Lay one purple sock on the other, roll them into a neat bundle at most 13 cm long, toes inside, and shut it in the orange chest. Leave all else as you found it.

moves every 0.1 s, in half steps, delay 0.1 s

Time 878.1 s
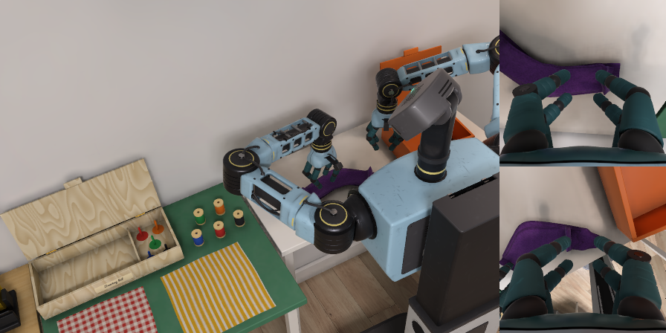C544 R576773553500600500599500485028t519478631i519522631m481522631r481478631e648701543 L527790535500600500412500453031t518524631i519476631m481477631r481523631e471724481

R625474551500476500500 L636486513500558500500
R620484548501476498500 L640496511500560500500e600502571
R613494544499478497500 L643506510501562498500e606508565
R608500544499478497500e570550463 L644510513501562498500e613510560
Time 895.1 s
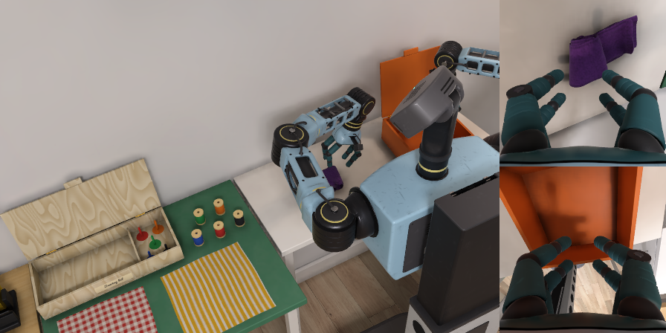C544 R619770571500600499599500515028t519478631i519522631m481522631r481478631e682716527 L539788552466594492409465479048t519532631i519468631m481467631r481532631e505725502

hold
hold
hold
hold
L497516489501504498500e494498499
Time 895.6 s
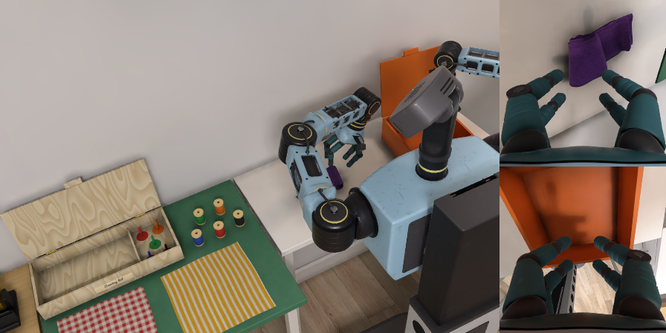C544 R619770571500600499599500515028t519478631i519522631m481522631r481478631e682716527 L540788553463593492409462481048t519532631i519468631m481467631r481532631e507725503

L494532483501510498500
L489548474500514500500
L486556472500516500500
L486554476500512500500
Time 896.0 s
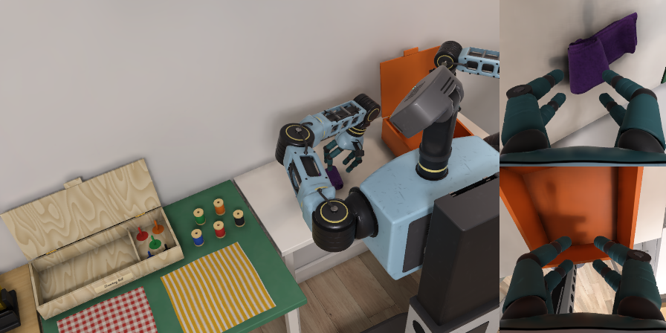C544 R619770571500600499599501515028t519478631i519522631m481522631r481478631e682716527 L539794550463593494408462486048t519532631i519468631m481467631r481532631e505725502

L485548482
L487536491500504500500
L489526494
L493514496
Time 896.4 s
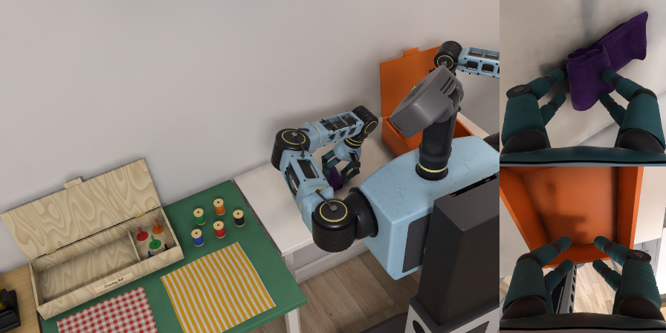C544 R619770571500600499599501515028t519478631i519522631m481522631r481478631e682716527 L536801548462593496408462490048t519532631i519468631m481467631r481532631e502729501

hold
L497502496
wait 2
Lt500499500i500501500m500501500r500499500
L497502496502500496500t500495500i500505500m500505500r500495500
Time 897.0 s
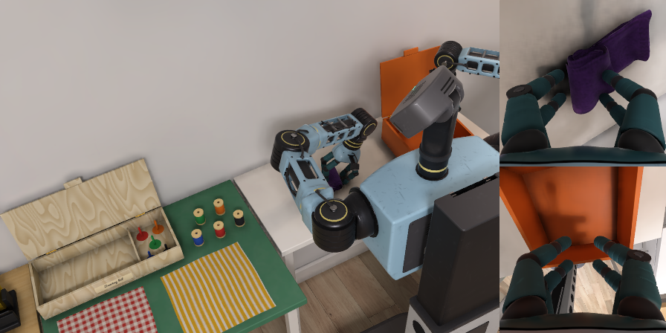C544 R619770571500600499599501515028t519478631i519522631m481522631r481478631e682716527 L536802548463593496408462490048t519532631i519468631m481468631r481532631e501730501

L496504498501500494500
L496504498501500489500t500495500i500505500m500505500r500495500
L498504499501500489500t500495500i500505500m500504500r500495500
L499504497501500489500t500494500i500505500m500504500r500495500
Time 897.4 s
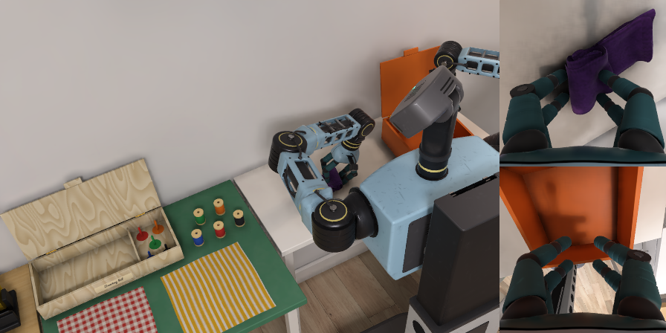C544 R619770571500600499599501515028t519478631i519522631m481522631r481478631e682716527 L536803548467594496406467490036t519526631i519474631m481473631r481527631e499730500

L499504497501500489500t500494500i500505500m500504500r500495500
L497504496501500489500t500494500i500505500m500504500r500495500
L496504498501500489500t500494500i500505500m500504501r500495500
Lt500494499i500505500m500504500r500495500
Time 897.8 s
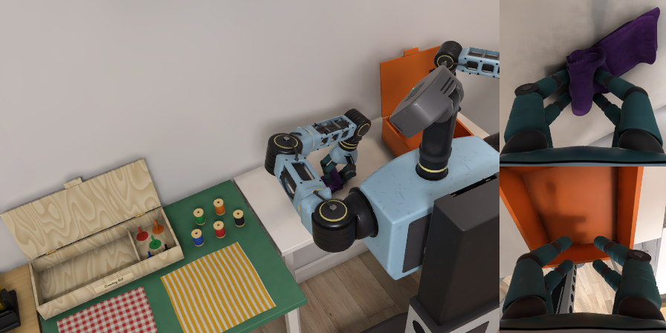C544 R619770571500600499599501515028t519478631i519522631m481522631r481478631e682716527 L536804548472596497405472490025t519521632i519480631m481478631r481521631e497731499

Lt500493499i500505500m500505500r500495500
Lt500498500i500505500m500505500r500495500
L499500497502500496500t500499500i500506500m500505500r500495500
L497492494503496490500i500506500m500505500r500494500
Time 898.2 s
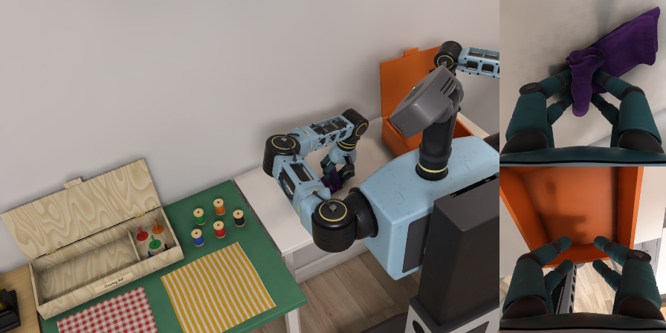C544 R619770571500600499599501515028t519478631i519522631m481522631r481478631e682716527 L536804548474596497404473490020t519519632i519483631m481482631r481517631e496731499

L491482488503494481500i500506500m500506500r500494500
L483468481506488469500i500507499r500493499
L477456476509486459500i500507499m500506499r500493499
L473450471511482451500i500507499m500507499r500493499e400490433
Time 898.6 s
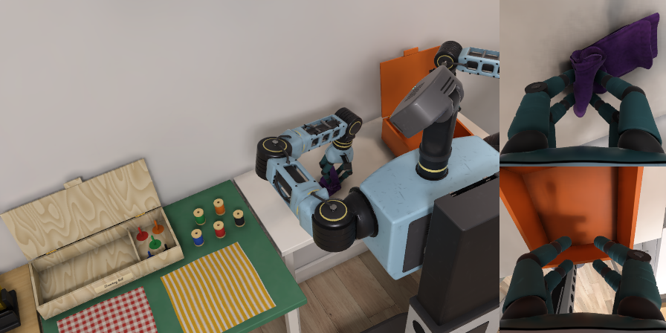C544 R619770571500600499599501515028t519478631i519522631m481522631r481478631e682716527 L535801547484599498402484485015t519519632i519488632m481486632r481513632e491730497

L469452469512482449500i500507499r500493499
L466458470513480448500i500507499m500507499r500493499
L464468471515480449500i500507499m500503499r500497499
L462480470516480450500i500508499
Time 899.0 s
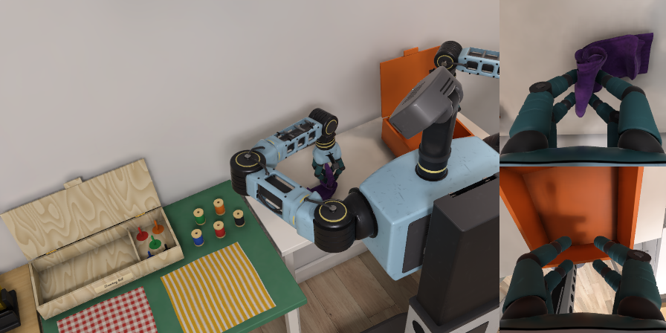C544 R619770571499600499599501515028t519478631i519522631m481522631r481478631e682717527 L530793542515599506405516474012t519520632i519492633m481487633r481511633e471730481

L457490470516478450500t500497499i500505498m500506498r500494498
L456496469517478452500t500485494i500522487m500524488r500476488
L456502469517476452500t500473486i500536472m500539474r500462473
L456506469520478452500t500467480i500543459m500546461r500455460
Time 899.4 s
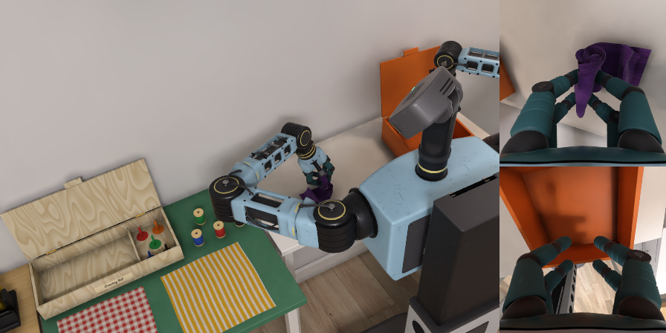C544 R619770571499600499599501515028t519478631i519522631m481522631r481478631e682717527 L524792538539590519416543466006t518515630i519493632m481488632r481508631e460735464

L454512468520478452500t500470482r500456462
L448524462521478454500t500473484
R494496494501500498500 L443534459520480456500t500476486i500547458
R494496494 L445542463518484464500r500458463
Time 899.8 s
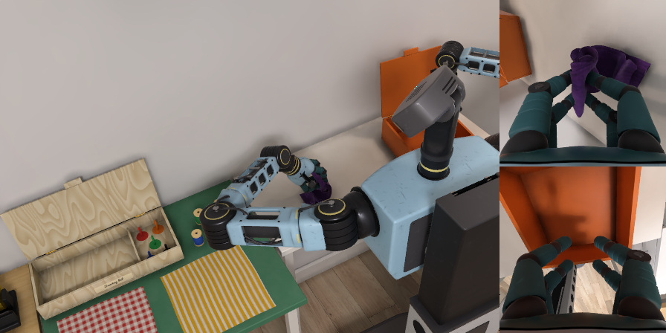C544 R620770571499600499599501514028t519478631i519522631m481522631r481478631e682716527 L520793535558574534435567464004t518505626i519484635m481487632r481507631e455740446

L451546469514488474500t500483489i500554454
L461540476t500487492i500559451m500548460r500457462
Lt500491495i500562450
Li500555453
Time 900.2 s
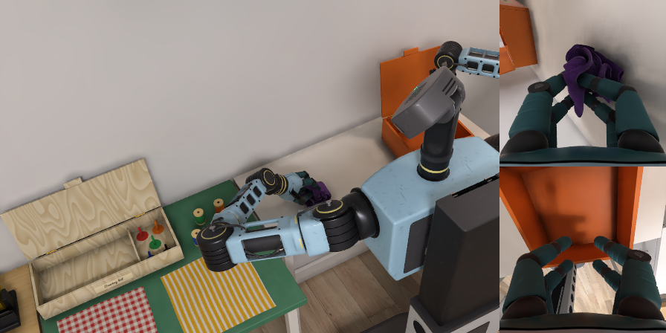C544 R618769570500600500599500515028t519478631i519522631m481522631r481478631e681716527 L513799530564564542446576465000t518500622i519485635m481487633r481507631e455742437

hold
hold
hold
L499500497
